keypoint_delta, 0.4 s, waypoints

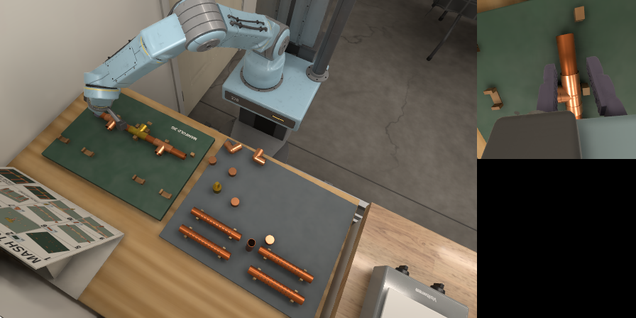R -395 815 594, -38 90 20, 44 -1 90, 32. Base. Camera 883, 6 88 47, 100 -7 0

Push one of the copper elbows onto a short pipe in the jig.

R569464503520506443484506477
